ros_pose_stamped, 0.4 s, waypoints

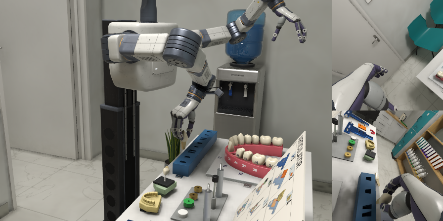R 314 -125 110, 0 0 -100, -31 -95 0, 21, tips 15 29 125, 23 64 125, 7 65 126, -9 40 60, -21 40 54. L 525 361 455, 0 0 -100, -100 0 0, 96, tips 15 12 123, 21 -106 124, 4 -106 125, -13 -107 122, -28 -104 102. Base. Camera 915 -1135 534, -54 80 -27, 83 56 2
right_pose: {position: {x: 0.3140, y: -0.1245, z: 0.1102}, orientation: {x: -0.987, y: 0.159, z: 0.000, w: 0.002}}
right_gripper: {position: 0.0211}
right_thumb: {thumb_x: 0.0150, thumb_y: 0.0285, thumb_z: 0.1247}
right_index: {index_x: 0.0234, index_y: 0.0645, index_z: 0.1252}
right_middle: {middle_x: 0.0068, middle_y: 0.0647, middle_z: 0.1256}
right_ring: {ring_x: -0.0094, ring_y: 0.0399, ring_z: 0.0602}
right_little: {little_x: -0.0207, little_y: 0.0396, little_z: 0.0545}
left_pose: {position: {x: 0.5251, y: 0.3610, z: 0.4547}, orientation: {x: 0.707, y: -0.707, z: 0.000, w: 0.000}}
left_gripper: {position: 0.0960}
left_thumb: {thumb_x: 0.0151, thumb_y: 0.0120, thumb_z: 0.1231}
left_index: {index_x: 0.0211, index_y: -0.1056, index_z: 0.1242}
left_middle: {middle_x: 0.0040, middle_y: -0.1062, middle_z: 0.1253}
left_ring: {ring_x: -0.0126, ring_y: -0.1069, ring_z: 0.1215}
left_little: {little_x: -0.0282, little_y: -0.1044, little_z: 0.1022}
base: {forward: 0.0000, left: 0.0000, turn_left: 0.000}

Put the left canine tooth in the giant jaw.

right_pose: {position: {x: 0.3960, y: -0.0913, z: 0.1601}, orientation: {x: -0.976, y: 0.219, z: -0.008, w: -0.003}}
right_gripper: {position: 0.0062}
right_thumb: {thumb_x: 0.0151, thumb_y: 0.0372, thumb_z: 0.1226}
right_index: {index_x: 0.0229, index_y: 0.0611, index_z: 0.1243}
right_middle: {middle_x: 0.0066, middle_y: 0.0602, middle_z: 0.1239}
right_ring: {ring_x: -0.0104, ring_y: 0.0416, ring_z: 0.0572}
right_little: {little_x: -0.0208, little_y: 0.0408, little_z: 0.0526}
left_pose: {position: {x: 0.5253, y: 0.3612, z: 0.4546}, orientation: {x: 0.707, y: -0.707, z: 0.000, w: 0.000}}
